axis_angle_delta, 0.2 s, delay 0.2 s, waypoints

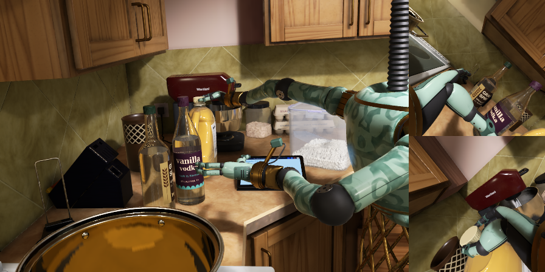R 484 -663 1199, 99 -10 -10, -10 -99 0, 28, tips 12 7 104, 12 60 105, 5 36 59. L 454 -121 1121, 31 -95 0, -95 -31 0, 81, tips 13 31 89, 18 -110 90, 4 -110 91. Camera 514 840 1448, -2 -97 -26, -100 4 -7

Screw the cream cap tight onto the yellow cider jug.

right position: 0.1 0.4 -0.1; rotation: 0.01 0.04 -1.00 8.2; gripper: 1.4; thumb: 0.1 1.4 -0.1; index: 0.2 -1.3 -0.3; middle: 0.0 0.0 -0.3
left position: 0.1 0.1 0.0; rotation: 0.19 -0.09 0.98 0.8; thumb: 0.0 0.0 0.0; index: 0.0 0.0 0.0; middle: 0.0 0.0 0.1
